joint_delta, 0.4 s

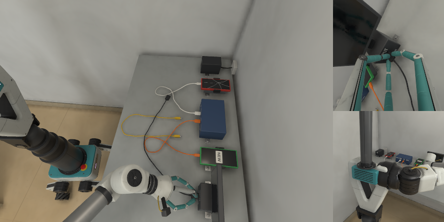R joints 104 56 -120 110 31 -54 -89, 769 -296 54, 73 -10 -68, -67 9 -74, 10, tips 0 -1 197, 14 9 198, -14 8 198. Torso joints 253. Base. Camera 685 -376 781, -2 54 -84, 100 -2 -3

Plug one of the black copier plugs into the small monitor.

R498503501504492498504498t500500500i501500500m499500501 B500500500
